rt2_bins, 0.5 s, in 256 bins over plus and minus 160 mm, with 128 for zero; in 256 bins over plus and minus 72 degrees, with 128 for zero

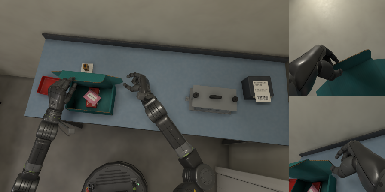R 640 -213 183, 40 77 -50, 89 -45 1, 14, tips 15 27 124, 15 67 125, 6 44 75, -10 40 66, -21 39 60. L 629 12 251, 79 -43 -44, -45 9 -89, 9, tips 15 -30 125, 15 -65 126, 7 -43 73, -10 -41 64, -21 -39 59. Base. Camera 316 -263 1050, 27 -2 -96, -9 -100 0

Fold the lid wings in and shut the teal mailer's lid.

0 128 128 128 128 128 128 218 128 128 128 128 128 128 128 128 128 128 128 128 128 128 128 132 195 158 109 160 119 217 129 131 128 128 125 128 127 127 129 128 128 129 128 128 128 128 128 128
